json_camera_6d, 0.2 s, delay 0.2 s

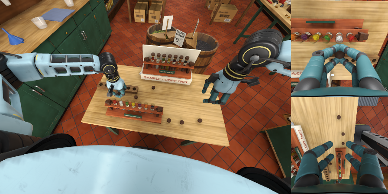R 270 -3 436, 0 51 86, -17 85 -50, 30, tips 19 -23 131, 19 23 131, -19 23 131, -19 -23 131. L -151 -22 604, 0 51 86, -99 -14 8, 0, tips 19 5 130, 19 -4 131, -19 -5 131, -19 5 131. Base. Head 9 59. Camera 687, 0 -51 -86
{"right": {"position": [0.270, -0.003, 0.436], "rotation": [0.985, 0.148, -0.089, -0.173, 0.850, -0.498], "gripper": 0.030, "thumb": [0.019, -0.023, 0.131], "index": [0.019, 0.023, 0.131], "middle": [-0.019, 0.023, 0.131], "ring": [-0.019, -0.023, 0.131]}, "left": {"position": [-0.151, -0.022, 0.604], "rotation": [-0.156, 0.852, -0.499, -0.988, -0.135, 0.078], "gripper": 0.000, "thumb": [0.019, 0.005, 0.130], "index": [0.019, -0.004, 0.131], "middle": [-0.019, -0.005, 0.131], "ring": [-0.019, 0.005, 0.131]}, "base": [0.000, 0.000, 0.000], "head": [0.158, 1.037]}

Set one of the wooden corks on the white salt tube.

{"right": {"position": [0.270, -0.003, 0.437], "rotation": [0.985, 0.148, -0.090, -0.173, 0.850, -0.498], "gripper": 0.030, "thumb": [0.019, -0.023, 0.131], "index": [0.019, 0.024, 0.131], "middle": [-0.019, 0.022, 0.130], "ring": [-0.019, -0.022, 0.130]}, "left": {"position": [-0.153, -0.015, 0.603], "rotation": [-0.157, 0.853, -0.498, -0.988, -0.136, 0.080], "gripper": 0.000, "thumb": [0.019, -0.013, 0.120], "index": [0.019, 0.026, 0.110], "middle": [-0.019, 0.025, 0.110], "ring": [-0.019, -0.026, 0.110]}, "base": [0.000, 0.000, 0.000], "head": [0.160, 1.037]}
